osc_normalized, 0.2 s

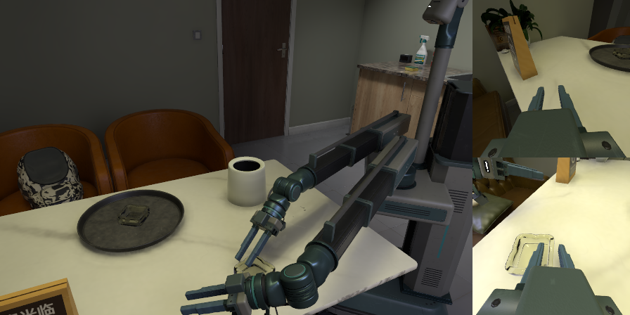R 461 749 36, 30 76 -57, 90 -43 -10, 28. L 507 978 94, 92 21 -32, 22 -98 0, 28. Camera 232 1427 666, 32 -85 -41, -94 -34 -1

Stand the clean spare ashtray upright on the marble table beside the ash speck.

[-0.008, -0.022, 0.107, 0.120, -0.069, 0.000, -0.71, 0.000, 0.000, 0.000, 0.000, 0.000, 0.000, 0.30]
